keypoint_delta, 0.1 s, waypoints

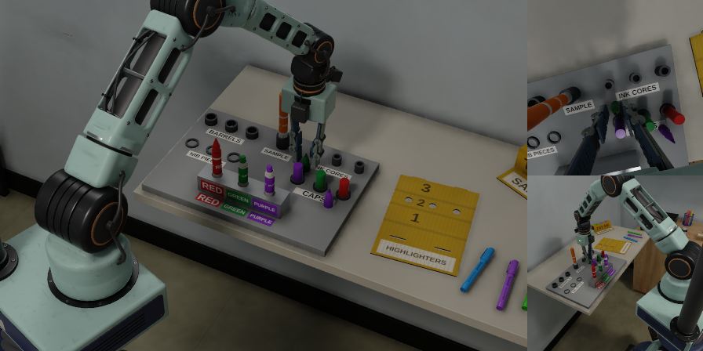R 96 1215 1392, 1 100 1, 89 0 -45, 28. Base. Camera 1270, 0 67 74, 100 0 0

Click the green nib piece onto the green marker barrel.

R500500501520500489481500508 B500500500
